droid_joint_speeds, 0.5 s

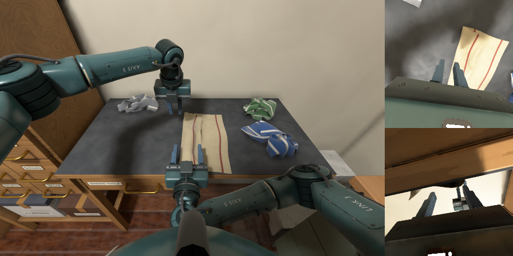R joints 54 12 -104 112 -40 -106 -86, 435 15 909, 100 0 0, 0 100 0, 64. L joints 95 15 -93 70 -93 84 -126, 582 62 954, 17 0 -98, 0 -100 0, 22. Torso joints 356. Base. Head 0 42. Camera 113 0 1291, 74 0 -67, 0 -100 0

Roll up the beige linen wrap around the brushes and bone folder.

[-0.47, 0.06, 0.44, 0.01, -0.37, 0.33, -0.35, 0.42, 0.00, 0.00, 0.00, 0.00, 0.00, 0.00, 0.00, 0.80, -0.002, 0.000, 0.000, 0.000, 0.00, 0.00]
